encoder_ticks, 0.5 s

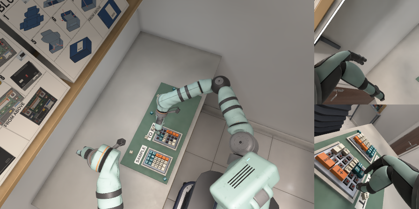R joints 69 76 -79 96 144 -61 -57, 459 -256 906, 0 1 -100, 1 100 1, 18, tips 12 18 105, 13 61 106, 5 37 62. L joints 121 45 -69 71 120 -111 89, 567 70 1302, 0 0 -100, -100 0 0, 81, tips 13 10 103, 18 -89 104, 3 -90 105. Torso joints 261. Base. Camera 262 160 2113, 20 -41 -89, -92 -40 -3
2838,2912,1148,3144,3683,1359,1400,18,12,18,105,13,61,106,5,37,62,3428,2556,1258,2859,3409,780,3066,81,13,10,103,18,-89,104,3,-90,105,261,0,0,2048

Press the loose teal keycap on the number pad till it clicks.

2831,2912,1151,3136,3689,1352,1391,18,13,18,105,12,61,106,5,37,62,3428,2556,1258,2859,3409,780,3066,81,13,10,103,18,-89,104,3,-90,105,261,0,0,2048
